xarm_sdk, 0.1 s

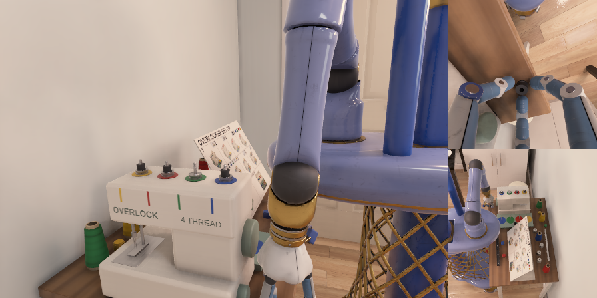R 150 376 16, 9 0 -100, -57 82 -6, 26, tips 0 -21 147, 18 10 146, -18 11 147. Base. Camera 88 794 414, 33 -91 -23, -94 -33 -4
arm.set_servo_cartesian([149.6, 375.9, 15.9, -176.8, 4.3, -145.1])
arm.set_gripper_position(155)
arm.move_thumb(0.0, -21.1, 146.6)
arm.move_index(17.6, 10.5, 146.0)
arm.move_middle(-18.4, 10.6, 146.8)
base.move(0.0, 0.0, 0.0)

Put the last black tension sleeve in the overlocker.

arm.set_servo_cartesian([149.8, 376.0, 14.5, -179.0, 1.0, -145.2])
arm.move_thumb(0.0, -21.2, 146.6)
arm.move_index(17.6, 10.4, 146.9)
arm.move_middle(-18.5, 10.6, 146.8)
base.move(0.1, -0.1, 0.0)
